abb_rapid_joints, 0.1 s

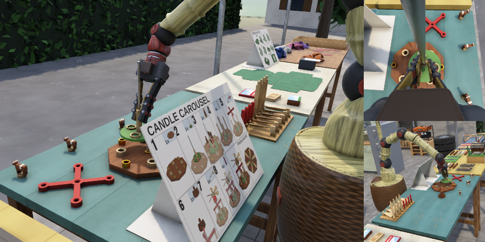R joints 18 15 44 72 39 57 -116, 656 -48 140, 15 51 -85, 96 -28 0, 17. Torso joints 226. Base. Camera 391 837 500, 13 -92 -38, -99 -16 5
MoveAbsJ [18.1,14.8,43.6,72.2,39.2,57.4,-116.0], vmax, fine, tool0;
g_MoveTo 16.6;
Set_torso [226.3];
Set_base [0.0,0.0,0.0];

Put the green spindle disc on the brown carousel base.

MoveAbsJ [17.8,14.3,44.3,73.1,37.5,60.6,-122.0], vmax, fine, tool0;
g_MoveTo 0.2;
Set_base [-0.1,0.2,0.0];
